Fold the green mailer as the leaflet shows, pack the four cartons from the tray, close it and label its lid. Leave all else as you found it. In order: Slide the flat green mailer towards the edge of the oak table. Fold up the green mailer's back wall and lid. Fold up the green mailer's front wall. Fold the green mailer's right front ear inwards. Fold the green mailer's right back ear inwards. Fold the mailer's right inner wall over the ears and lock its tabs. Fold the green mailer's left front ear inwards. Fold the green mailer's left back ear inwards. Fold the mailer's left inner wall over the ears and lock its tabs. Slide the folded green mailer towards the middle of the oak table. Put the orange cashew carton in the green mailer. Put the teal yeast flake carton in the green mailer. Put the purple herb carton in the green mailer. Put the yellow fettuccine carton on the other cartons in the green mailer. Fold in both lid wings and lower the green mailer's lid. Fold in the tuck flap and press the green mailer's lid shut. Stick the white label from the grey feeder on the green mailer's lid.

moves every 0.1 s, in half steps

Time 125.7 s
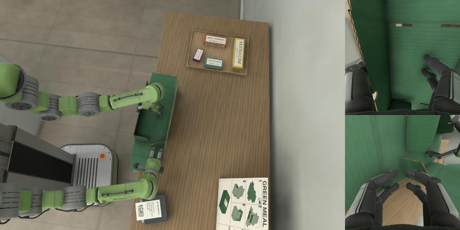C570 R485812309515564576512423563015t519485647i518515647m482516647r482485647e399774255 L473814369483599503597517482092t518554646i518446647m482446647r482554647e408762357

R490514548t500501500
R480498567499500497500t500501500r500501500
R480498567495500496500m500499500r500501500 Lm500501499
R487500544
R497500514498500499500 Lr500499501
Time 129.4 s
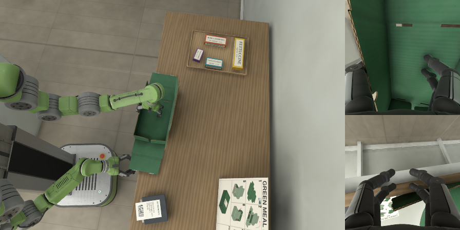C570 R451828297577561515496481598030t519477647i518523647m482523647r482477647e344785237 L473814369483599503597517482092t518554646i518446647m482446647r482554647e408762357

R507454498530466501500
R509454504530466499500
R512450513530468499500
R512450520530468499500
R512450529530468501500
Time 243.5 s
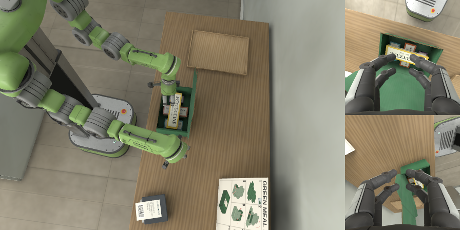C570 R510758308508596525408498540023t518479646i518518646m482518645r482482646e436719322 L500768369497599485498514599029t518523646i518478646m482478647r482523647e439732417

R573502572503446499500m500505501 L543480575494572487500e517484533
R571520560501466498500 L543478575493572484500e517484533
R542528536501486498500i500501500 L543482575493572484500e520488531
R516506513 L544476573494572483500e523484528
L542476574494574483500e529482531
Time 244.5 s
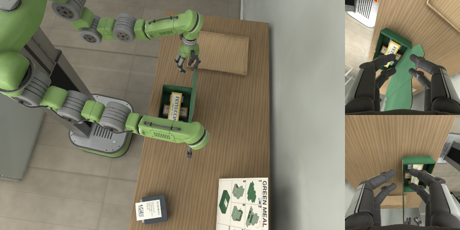C570 R524761320502596528401498513030t518477646i518523647m482523647r482477647e449714325 L523758407498597475596509527029t518523646i518477646m482478647r482523647e452722434

L553504540494556487500e552488516
L556524509495540490500
L536524495498522493500
hold
hold
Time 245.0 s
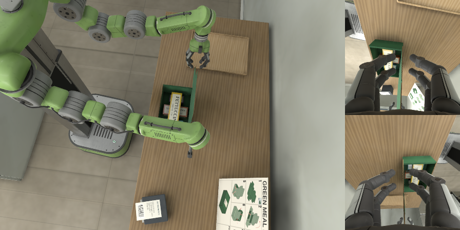C570 R524761321502596528401498513030t518477646i518523647m482523647r482477647e449715325 L534761411496596473600503496029t518523646i518477646m482478647r482523647e462721436

L494498500
hold
hold
R496500500
L499500497
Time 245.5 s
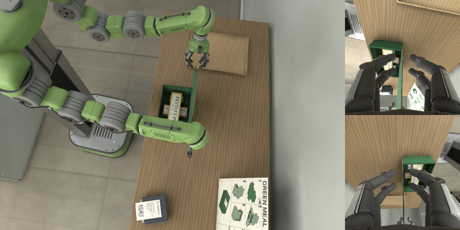C570 R524761321502596528401498513030t518477646i518523647m482523647r482477647e449715325 L534761411497596473600502496029t518523646i518477646m482478647r482523647e461722436

R494498500
hold
hold
hold
R498514516t500504500i500495500m500495500r500506500 L498516488t500496500i500505500m500505500r500495500
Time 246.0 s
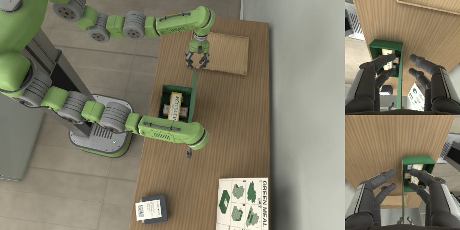C570 R523761320502596528401498513030t518477646i518523647m482523647r482477647e449715325 L534762411497596473600502496029t518523646i518477646m482478647r482523647e461722436

R500532528 L497532475
R501544537t500504500i500495500m500495500r500506500 L496542466500502500500t500495500m500505500r500495500
R502538533t500504500i500495500m500495500r500506500 L495538468t500496500i500505500m500505500r500495500
R499522523t500504500i500495500m500495500r500506500 L495524479t500496500i500505500m500505500r500495500
R496508509t500504500i500495500m500495500r500506500 Lt500496500i500505500m500505500r500495500
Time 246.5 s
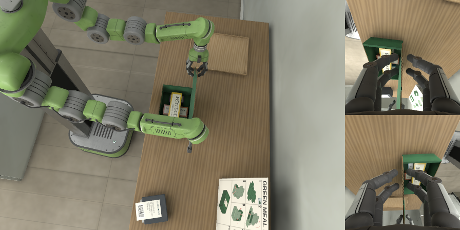C570 R524770327501596528401497513016t518484646i518516647m482516647r482486647e449721329 L534770404496596473600502495016t518516646i518484647m482485647r482516647e461727433

Rt500504501i500495500m500495500r500506500 Lt500496500i500505500m500505500r500495500
Rt500504501i500495500m500495500r500506500 Lt500496500i500505500m500505500r500495500
Rt500505500i500495500m500495500r500506500 Lt500496500i500505500m500505500r500495500
R496498500500504500500t500506500i500494500m500495500r500505500 L497500501500496500500t500496500i500505500m500505500r500495500
R488498504500524500500t500506500i500494500m500495500r500501499 L489498500500478500500t500496500i500505500m500503500r500495500
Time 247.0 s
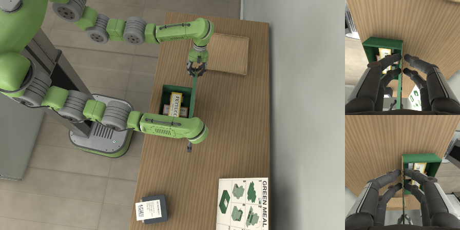C570 R524770328502596528401498514002t518491647i518509647m482509647r482492648e449722329 L534770404497596473600502496003t518510646i518491647m482491647r482509647e461728433

R480498507498544499500t500503500i500498500m500497500r500503499 L482498497500456500500t500496500i500505500m500500499r500495500
R475498509498556499500t500513493i500481490m500481490r500521489 L475498497502444501500t500494497i500509496m500511495r500491496
R476498512500560500500t500525484i500466476m500465476r500537475 L476498495502442501500t500481490i500526484m500530483r500474484
R480498513500560500500t500533475i500457463m500455462r500545461 L478498491500442500500t500470480i500539469m500544468r500462470
R481498514500560500500t500532476i500458465m500456463r500544463 L480498490501442498500t500467477i500541465m500546463r500459465
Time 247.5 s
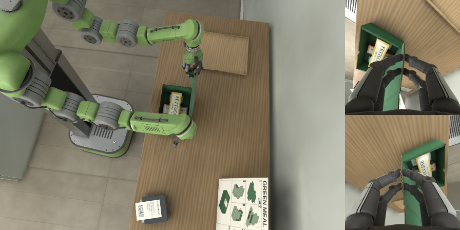C570 R520770329514596523418499557000t518493646i518505646m482507646r482495646e439730332 L529770403509596475592502540000t518508646i518495646m482492646r482505646e451733433

R483498517500560500500m500457464 L481498488500442500500t500468477i500540466
R484496519500560500500t500531478i500459466r500543464 L482498486500442500500t500469478i500540467m500544464
R487496521500560500500m500457465 L482496484500442500500
R487496521500560500500 L484496485502442501500
R490496524500560500500 L488496482502442501500
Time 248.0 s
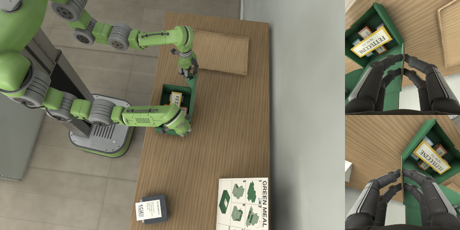C570 R517770332523597512457499590000t518493646i518505645m482507646r482495646e430735337 L526770401520597484560501580000t518507645i518495645m482493646r482505646e443735430

R492496525500560500500 L488498480501442498500
R495496524500560500500 L489498479501442498500
R495498524499560497500e497496514 L489498479499444497500e493504480
R489500523499554491500 L481504484498454488500
R478506523499544480500 L468510489494464476500
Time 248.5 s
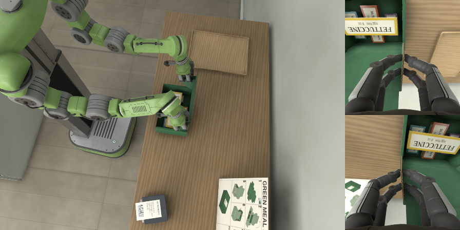C570 R516770337527596498507500600000t518493646i518505645m482507646r482495646e426737343 L524771397528596495516500599000t518507645i518495645m482493646r482505646e438737427

R460516521498528467500 L452520496492478465500
R447526515497512454500 L444528501492492454500
R444532512495502448500 L443534503494500450500
R446538511493500448500 L447540505495502448500
R451544509493498448500 L453544505495502448500
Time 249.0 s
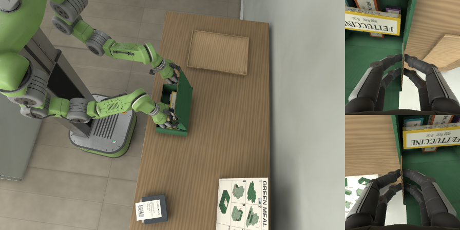C570 R505775340560579490520498598000t518493646i518505645m482507646r482495646e397757347 L512776397562579494507503600000t518507645i518495645m482494646r482506646e411754436

R454550508493496448500 L455548504495502448500
R461554506491496447500 L462552504495504447500
R466558504488496448500 L468554505497504447500
R469562503488496448500 L470556505498504445500
R471560502489496451500 L473554504498506450500
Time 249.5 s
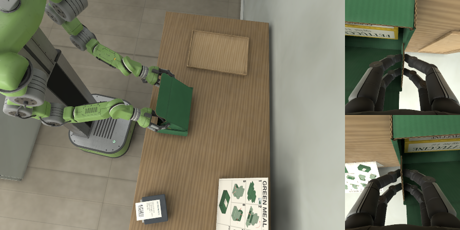C570 R496785341587548487516497599000t518493646i518505645m482507646r482495646e364769346 L504786399587548491509503600000t518507645i518495645m482493646r482505646e387766451

R480542503492496467500 L481536499500506468500
hold
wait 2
Lt500483491i500523487m500525486r500475486
Lt499500500i500501500m500501500r500499500
Lt500501500i500499500m500499500r500501500
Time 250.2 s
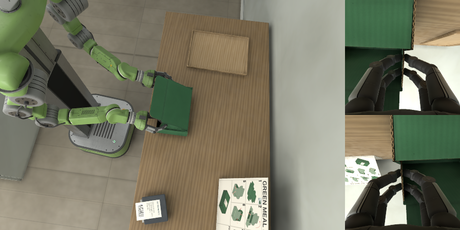C570 R494791341595530487514498599000t518494646i518505645m482507646r482495646e357771346 L501792399595530488512502599000t518508646i518494646m482493646r482507646e383768455

Lt500501500i500499500m500499500
Lt500501499i500499499m500498499r500500499
Lt500501499i500498499m500498499r500501499
Lt500508499i500490500m500490500r500509499
Lt500516500i500484501m500485501r500517499
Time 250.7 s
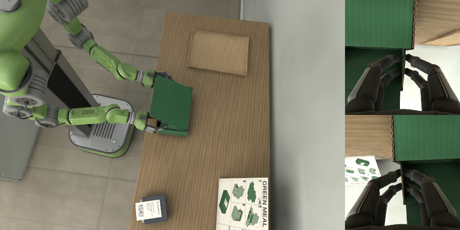C570 R494791341595530487514498599000t518494646i518505646m482507646r482495646e357771346 L501792399595530488512502599007t518513646i518491645m482489646r482512646e383768455

Lt500521500i500480501m500481501r500521500
Ri500459467m500457464r500543465 Lt500519501i500480501m500481501r500519501
Lt500516501i500480501m500481500r500517501
Lt500516500i500480500m500481499r500517500
Lt500517500i500481500m500481500r500518500
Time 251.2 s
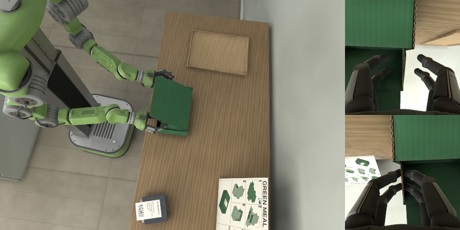C570 R494791341595530487514498599000t518494646i518505646m482507646r482495646e357771346 L501792399594531488512501599065t518542647i518461647m482462647r482539647e383768455

Lt500517500i500481500m500481500r500519500
Lt500517500i500481500m500481500r500519500
Lt500511500
hold
Lm500497500
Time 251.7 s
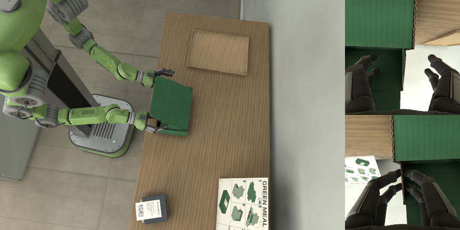C570 R494791341595530487514498599000t518494646i518505646m482507646r482495646e357771346 L501792399594531488512501599111t518564647i518437647m482438647r482563647e383768455

hold
Lm500499500
hold
hold
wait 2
L477492508
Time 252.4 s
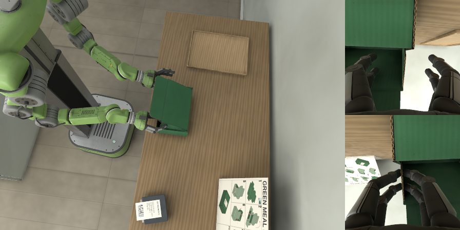C570 R494791341595530487514498599000t518494646i518505646m482507646r482495646e357771346 L501792399594531488512501599112t518564647i518437647m482436647r482563647e383768455

L443480520
L434474547
L462478580
Re500498500 L497476594499502502500e423478489
L523466584500504504500e440484451
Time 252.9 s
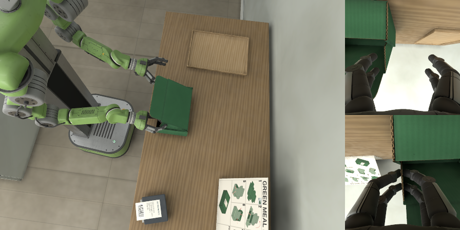C570 R494791341595530487514499599000t518494646i518505646m482507646r482495646e357771346 L493786415594532487513502599112t518564647i518437647m482436647r482563647e368762462

L541444559499504508500e481490434
Re498502499 L557426525499508513500e533504438
L566416496498512516500e576520448
L569410484499516519500e603520457
Re500498500 L568418475498518523500e624500463
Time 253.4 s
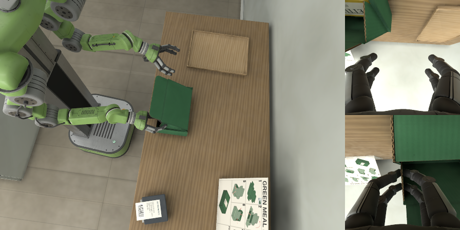C570 R493791341595530487514499599000t518494646i518505646m482507646r482495646e357771346 L508767418588543478522505597112t518564647i518437647m482436647r482563647e378764447

L569438463498524533500
L564472446496530542500
Rm500457463r500543466 L553510431497536551500
L544542421496538554500
L539554417497538557500
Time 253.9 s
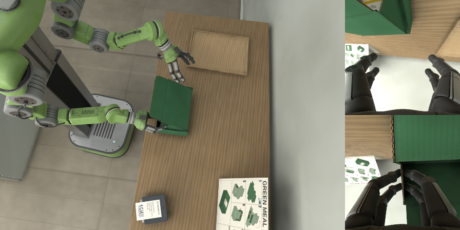C570 R494791341595530487514499599000t518494646i518505646m482507646r482495646e357771346 L522767401555571456543521588112t518564647i518437647m482436647r482563647e414756440

L539556417495538556500
L539554418496538554500
L537552422495536550500
L531544433498530544500
L527540442498526538500
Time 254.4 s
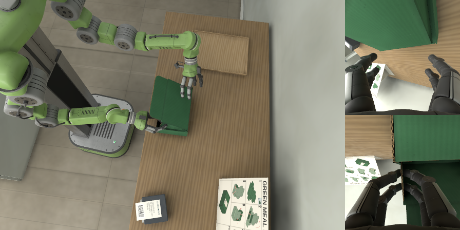C570 R494791341595530487514499599000t518494646i518505646m482507646r482495646e357770346 L530780382505583444553545572112t518564647i518437647m482436647r482563647e449740433

L522536449498522533500
L511524466498514521500
hold
hold
hold
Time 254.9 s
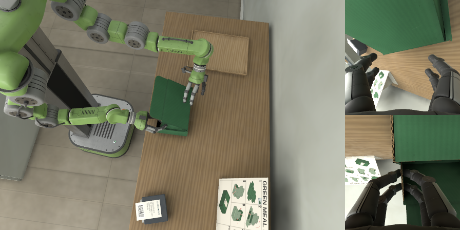C570 R494791341595530487514499599000t518494646i518505646m482507646r482495646e357770346 L532784377490582443553553566112t518564647i518437647m482436647r482564647e463730429

hold
hold
hold
L498500499
L497510492
Rt501531478r500543467 L494524483
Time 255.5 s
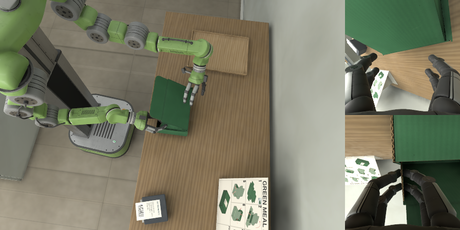C570 R494791341595530487514499599000t518494646i518505646m482507646r482495646e357770346 L532785376490582443553553567112t518564647i518437647m482436647r482564647e463731428

L492532477
L489532479
L486530481500500500500
L481528482
L485518488
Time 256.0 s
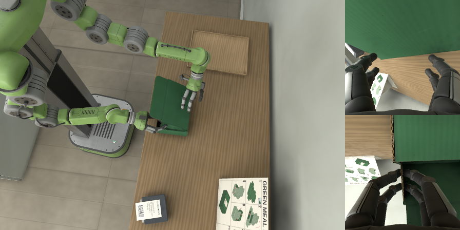C570 R494791341595530487514499599000t519494646i518505646m482507646r482495646e357770346 L529793371490582443553553566112t518564647i518437647m482436647r482564647e461735426

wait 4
Rt500526483i500465476m500463472r500536475
Rt500511495i500485493m500484492r500515493
Rt500499500i500500501m500500501r500500501
Rt500499500i500501500m500501500r500499500
Rt500499499i500501499m500501499r500499499
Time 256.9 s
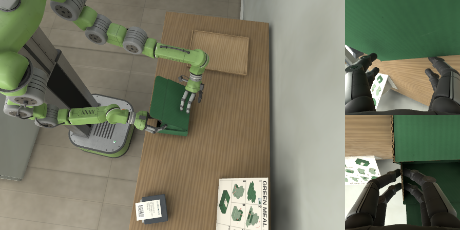C570 R493791341595530487514499599000t518491646i518507647m482509647r482493647e357770346 L529794370490582443553553566112t518564647i518437647m482436647r482564647e461736426

Rt500499499i500501499m500501499r500499499
Rt500496499i500505499m500504499r500496499
Rt500495500i500506500m500505500r500493500
Rt500496501m500504501r500494500
Rt500499501i500503501m500502501r500497500
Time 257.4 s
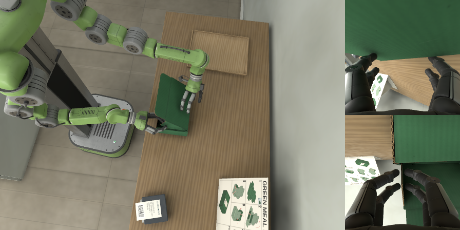C570 R494792341595530487514499599011t518486646i518513646m482513646r482487646e357770346 L529794370490582443553553567112t518564647i518437647m482436647r482564647e461736426

Rr500499500
hold
R493498502 Li500499499
R460488508
R419476513
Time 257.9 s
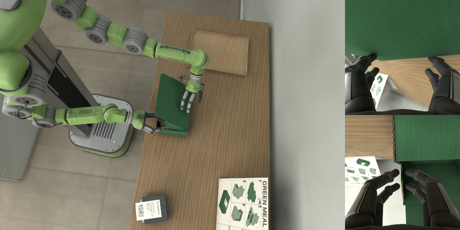C570 R489790342594530487514499599012t518486646i518514647m482514646r482486646e354770346 L529794370490582443553553566112t518564647i518436646m482436647r482564647e461736426

R395472516
R391476519496498500500
R420470533476488506500e434476459
R457458550454478512500e477492454
R489448560440470517500e518506460
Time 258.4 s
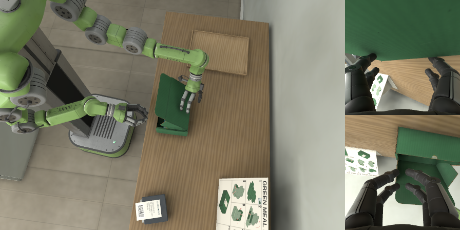C570 R469782350594533490503520598012t518486646i518514647m482514646r482486646e336763337 L529794370490582443553553566113t518564647i518436646m482436647r482564647e461736426

R504446562436468520500e541510471 Li500501501
R509446564434466519500
R509444564434466519500
R507448563434468519500
R509448564436468520500
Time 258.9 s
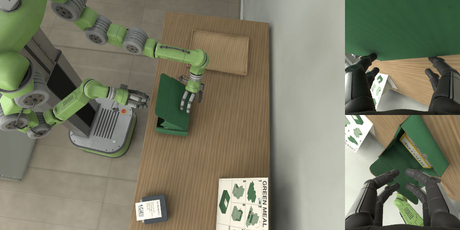C570 R472769366589545494471568567012t518486646i518514647m482514646r482486646e350765333 L529794370490582443553553567112t518564647i518437647m482436647r482564647e461736426

R509446564435468522500
R510446562434466521500 Li500499500
R510448562434466521500
R509450559437470518500 Li500499499
R504464540458480514500 Li500500499
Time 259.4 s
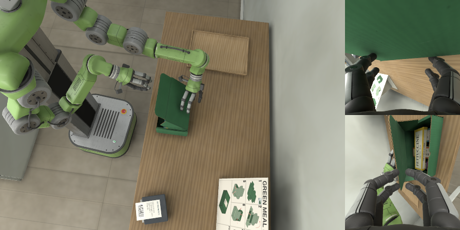C570 R474756382583555489446583511012t518486646i518514647m482514646r482486646e372764344 L529794370490582443553553567113t518564647i518436647m482436647r482564647e461736426

R500484517
R497498501497498501500
hold
hold
hold
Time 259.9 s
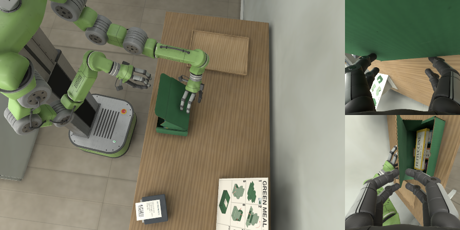C570 R474756382582556489445583508012t518486646i518514647m482514646r482486646e375763346 L529794370490582443553553567112t518564647i518436646m482436647r482564647e461736426

hold
R500500500 Li500500501
R500500500
hold
hold
R527504496500500504500t500504500i500495500m500495500r500504500
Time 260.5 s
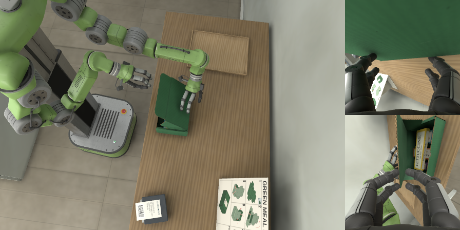C570 R475756382582556489445583508012t518486646i518514647m482514646r482486646e375763346 L529794370490582443553553566113t518564647i518436647m482436647r482564647e461736426

R555508492501502509500
R552512493t500504500i500495500m500495500r500504500
R532514495t500504500i500495500m500495500r500505500
R516514498t500504500i500495500m500495500
R510514497t500504500i500495500m500495500r500505500
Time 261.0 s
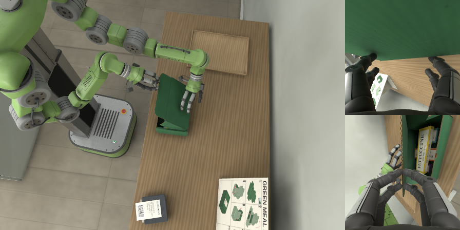C570 R485759381580560488441580508000t518493646i518507647m482507647r482492647e381763351 L529794370490582443553553566113t518564647i518436647m482436647r482564647e461736426

R494524500500500494500t500503499i500495498m500495498r500504498
R478538502500500489500t500507497i500489495m500490495r500510495
R471550503498500488500t500506497i500492496m500492496r500508496 L498500499
R475554503498498488500t500505498
R482558502498500488500 L499500497502502501500
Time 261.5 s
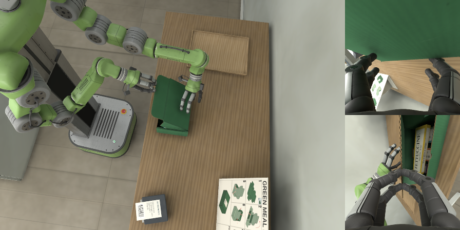C570 R481767382584553488448585508000t518494646i518504646m482504646r482494645e373766345 L529794370490582443553553566113t518565647i518436647m482436647r482564647e461736426

R491562501498500488500
R501564498497500486500 Lt501497501
R510564497496500483500i500493497r500506499 L496502500500500500500t502494501
R520562497497500486500r500506499 Lt503491502
R531556497498500488500 Lt503489502
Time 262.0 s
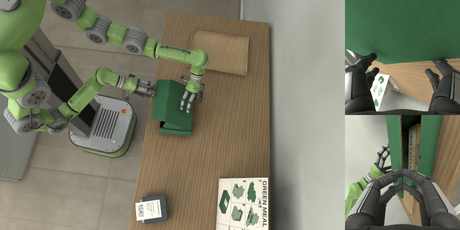C570 R480781381590542487459591506000t518496645i518503645m482505646r482495645e367769340 L529793370490582444556552565118t516570645i518436647m482436647r482564647e462736425

R534552496499500491500 Lt503488503
R529546497498500493500 L492502499501498503500t503488503
R519528497 Lt503489502
Rt500506498i500491496m500491496r500508497 Lt503490502
Rt500507497i500490495m500489495r500510496 Lt502492501
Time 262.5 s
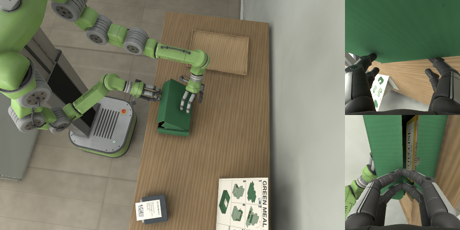C570 R486790381592537487463593505000t518494646i518505646m482505646r482494646e368771341 L529794370490582444556551565111t519563647i518436647m482436647r482564647e461736425

Rt500508496i500488494m500487494r500511495
Rt500509495i500486493m500486493r500513494
Rt500510495i500485492m500484492r500514493
R502500501501500503500i500484492 Lt500495501
R512508498502500512500t500504497i500492495m500492495r500507496 L499498497502500501500
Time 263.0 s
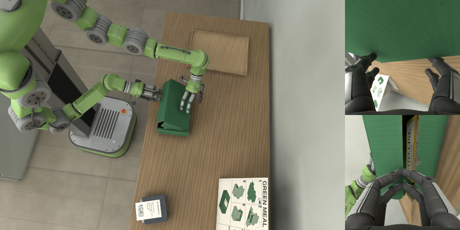C570 R486790381592538487463593505000t518494646i518505646m482505646r482494646e368771341 L529794370489582444556551565110t520562647i518436647m482436647r482564647e461736425

R521514495503500520500t500492500i500506499m500506499r500494500 L502498494503500499500
R517512494502500516500t500485500i500516500m500516500r500485500 L502498494503500499500t500496501
R508506497501500509500t500485501i500516501m500516501r500485501
R503502499502500507500t500486501 L496500499502502501500t499500500
R503500499501500509500t500490502r500492502 L494502498503502499500t500501500
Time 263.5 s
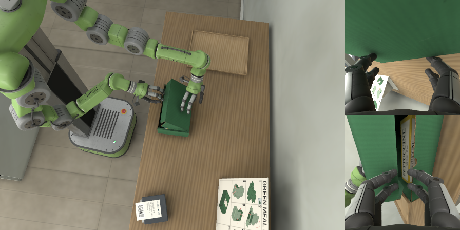C570 R489793380587548488452588507023t518481645i518520646m482520646r482481646e371771344 L530794369489583446556550566108t519559648i518436647m482436647r482564647e462735424

R504500500503500510500t500492501r500494501 L494502498503504497500t500502500
R504502500502500512500t500493502r500495501 L494504500503504497500t500503499i500500499
R504502500502500512500 L492506499503504497500t500504499
R503502499502500512500t500501500i500496499m500495499r500504499 L491506501503504497500
Rt500507498i500489496m500488496r500513496 L491504501503504497500
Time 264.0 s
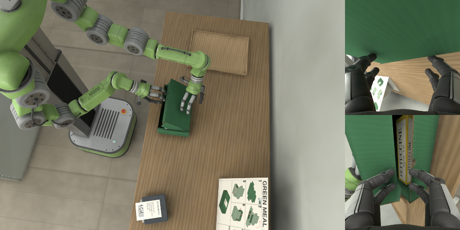C570 R490794380582557489444583508028t518477646i518521646m482521646r482477647e374770346 L530794369490584447558548566112t519564647i518436646m482436647r482564647e462735424

Rt500511497i500482494m500482494r500520494
Rt500498502i500504501m500504501r500497501 Li500501501
Rt500493503
Rt500490504i500512504m500512504
Rt500490503
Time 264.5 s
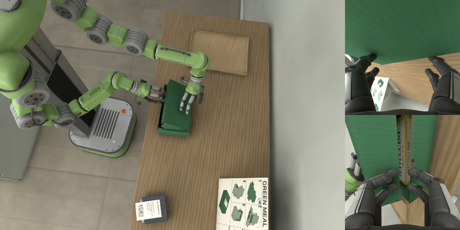C570 R490795380581557489443582508022t518482645i518520646m482520646r482481646e375770346 L529794369490585448559547565112t519564647i518436646m482436647r482564647e462735424

Rt500491503r500496501
Rt500491502r500498500
Rt500492502 Li500501501
hold
hold
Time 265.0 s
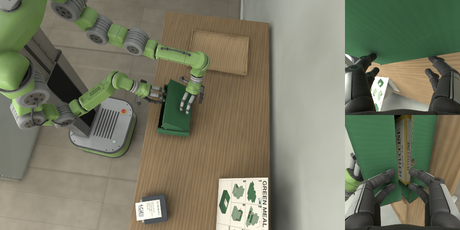C570 R490795380581558488443582508028t518478647i518521647m482521647r482478646e375770346 L529794369490585448559547565113t519564647i518436647m482436647r482564647e462735424

R500502500499500502500 L494504498504504495500
R498508499500500504500 L493506497507506492500
R496510499502500507500 L489508496510508491500i500502500
R496510499502500507500 L489510496510508491500
R496512500 L489512496510506491500
